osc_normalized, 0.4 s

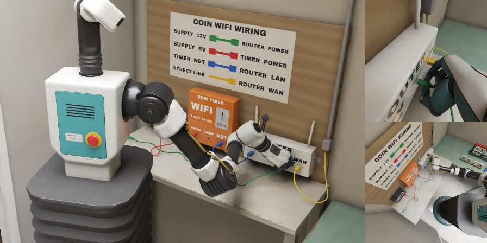R 444 -585 66, 47 -15 -87, -32 -95 -1, 0, tips 17 36 106, 19 58 109, 6 45 63, -10 43 56, -22 42 51. Base. Camera -1203 -498 969, 90 17 -41, 20 -98 2

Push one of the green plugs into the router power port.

[-0.009, -0.001, 0.026, 0.000, 0.000, 0.000, 0.64, -0.005, -0.128, 0.030, -0.017, 0.134, 0.027, 0.000, -0.007, 0.029, -0.002, -0.011, 0.024, 0.002, -0.016, 0.010, -0.002, 0.000, -0.001]
